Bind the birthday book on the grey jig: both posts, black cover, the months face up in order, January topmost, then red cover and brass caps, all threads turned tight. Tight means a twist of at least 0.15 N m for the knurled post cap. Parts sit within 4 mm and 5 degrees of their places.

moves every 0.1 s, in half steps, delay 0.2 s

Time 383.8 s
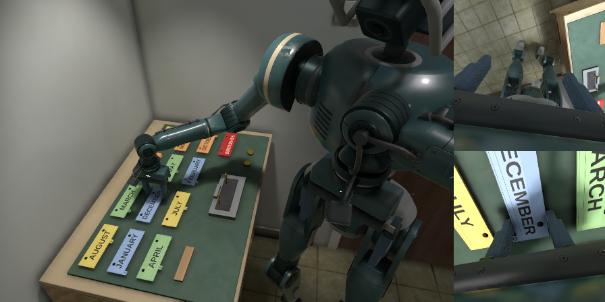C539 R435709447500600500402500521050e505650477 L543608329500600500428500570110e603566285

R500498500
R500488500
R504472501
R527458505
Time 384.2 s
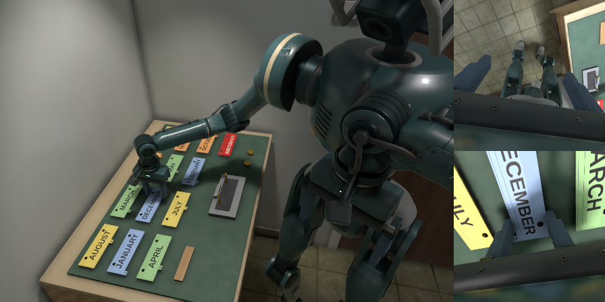C539 R435709447500600500402500521049e505649477 L543608329500600500428500570110e603566285

R553450511
R581456514e570500537
R599466516e586502536
R608472518
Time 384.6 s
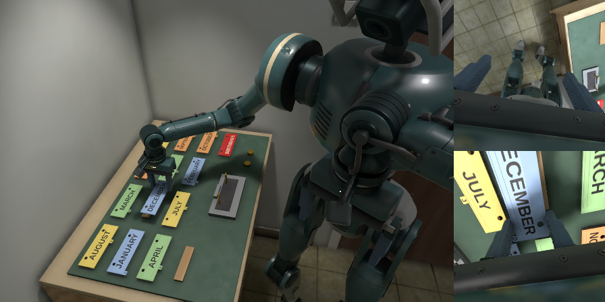C539 R443700449500600500402500521049e509648481 L543608329500600500428500570110e603566285

R608472518
R608472518
R608474518
R610478517
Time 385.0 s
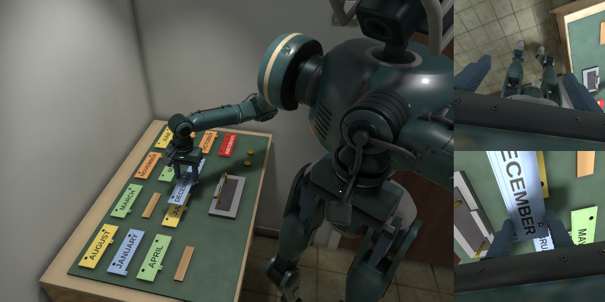C539 R466693452500600500402500520049e529647489 L543608329500600500428500569110e603566285

R610484517500500500500
R601496518e613460501
R588508516502500499500e601460492
R556518508
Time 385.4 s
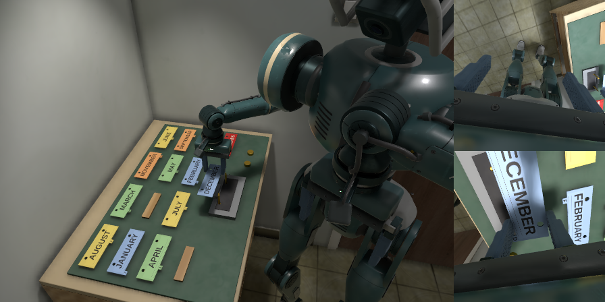C539 R490689456500600500402500520049e552640494 L543608329500600500428500570110e603566285

R527524503
R507518502
hold
hold
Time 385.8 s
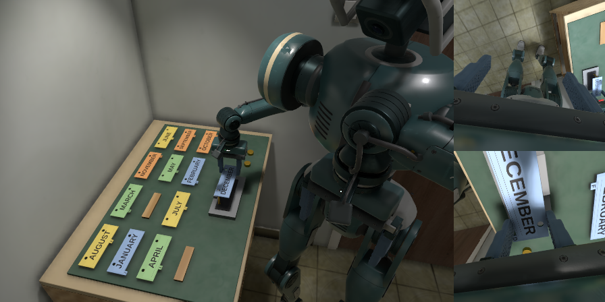C539 R500693457500600500402500520049e567635492 L543608329500600500428500570110e603566285

hold
R496502495
R495506493
R498512494500498500500
R501516497
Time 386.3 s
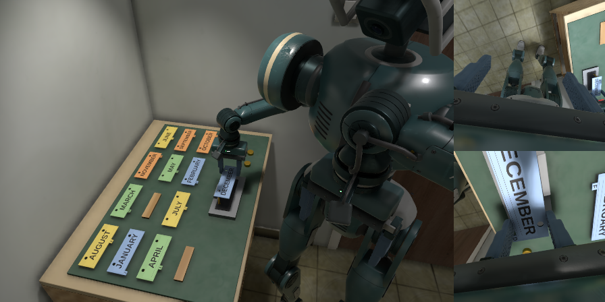C539 R500694457500600500402500520049e567635492 L543608329500600500428500570110e603566285

R502518499
R500522500
R500532500
R502540499
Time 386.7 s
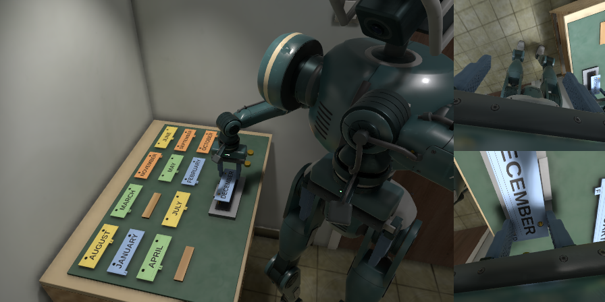C539 R500697456500600500402500519049e566636491 L543608329500600500428500570110e603566285

R500538500
R500530500
R500516500
hold
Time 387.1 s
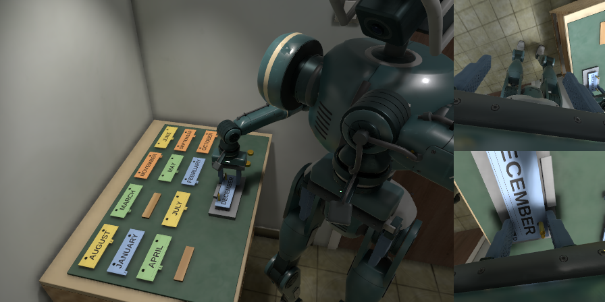C539 R500704456500600500402500519049e566638490 L543608329500600500428500570110e603566285

hold
R500500500500500500517
R500498500
R500486500
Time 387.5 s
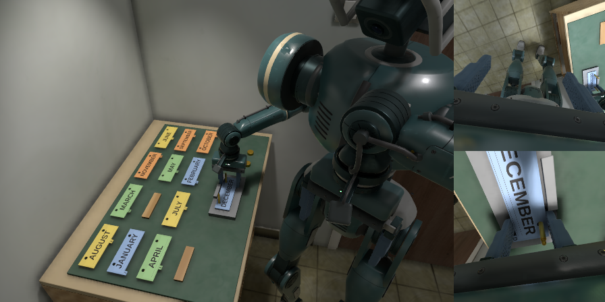C539 R499707456500600500402500519049e566638490 L543608329500600500428500570110e603566285

R498470501
R494444502
R486426507500500500509e488490515
R454442527e462502519
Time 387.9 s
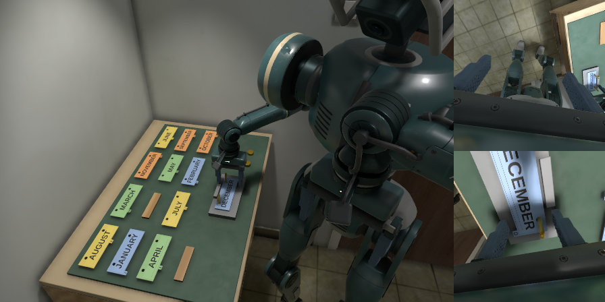C539 R499702456500600500402500519066e566637490 L543608329500600500428500570110e603566285

R421472547e436512522
R403496557
R402506559
R404512559
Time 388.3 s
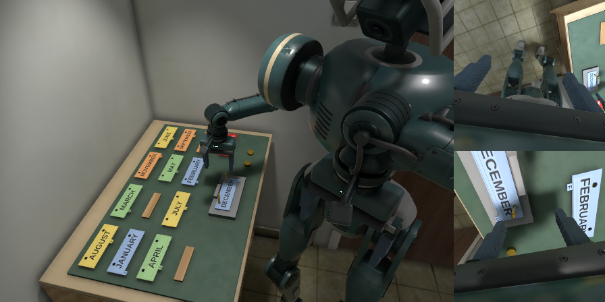C539 R488692463500600500402500519075e558637495 L543608329500600500428500570110e603566285

R403516557
R403518557
R404518559501502502500
R406518558
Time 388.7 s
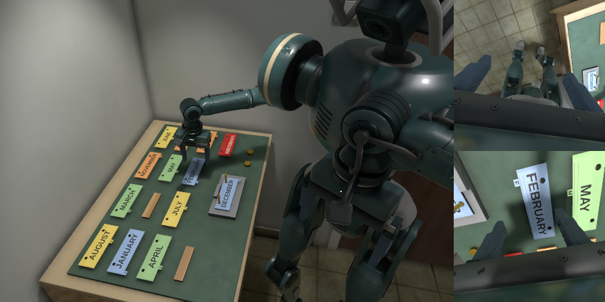C539 R466695476501600500402501519075e541638498 L543608329500600500428500570110e603566285

R407520556
R405520556500500500500
R407520556
R412520552
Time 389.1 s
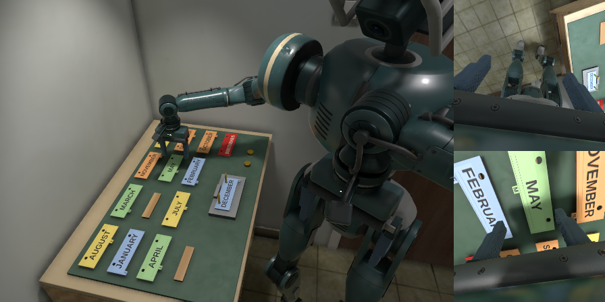C539 R446699488500600500402500520075e523637498 L543608329500600500428500570110e603566285

R420518545
R442512533
R465508521
R486506509
